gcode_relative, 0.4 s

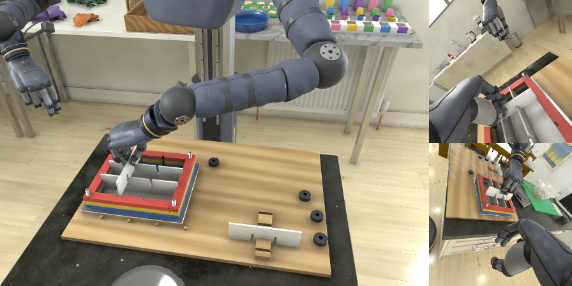R 441 -247 145, 0 1 -100, 42 91 1, 28, tips 14 25 124, 24 68 126, 7 68 125, -10 40 66, -22 39 59. L 505 32 104, 2 -18 -98, -20 96 -18, 0, tips 15 -40 124, 23 -54 125, 6 -54 125, -10 -43 57, -21 -39 53. Base. Camera 994 454 635, -72 -30 -62, -37 93 -2

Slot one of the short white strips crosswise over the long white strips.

T2 G91 G1 X0.0 Y-1.1 Z-0.9 A0.7 B0.3 C0.0 S0.1
